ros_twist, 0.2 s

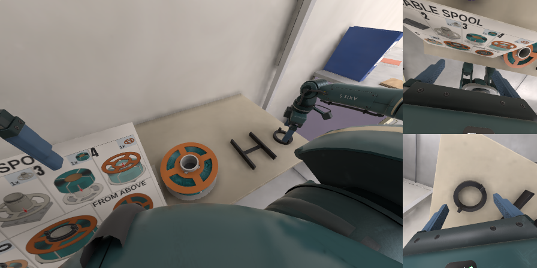R 312 -588 48, 0 0 -100, -57 82 0, 104. L 300 170 314, 0 0 -100, 0 -100 0, 110. Base. Camera 101 -37 485, 62 -32 -72, -46 -89 0

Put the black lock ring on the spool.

right_twist: {linear: {x: 0.000, y: 0.004, z: -0.088}, angular: {x: 0.00, y: -0.01, z: -0.03}}
right_gripper: {position: 0.104}
left_twist: {linear: {x: 0.000, y: 0.000, z: 0.000}, angular: {x: 0.00, y: 0.00, z: 0.00}}
left_gripper: {position: 0.110}
cmd_vel: {linear: {x: 0.000, y: 0.000}, angular: {z: 0.00}}
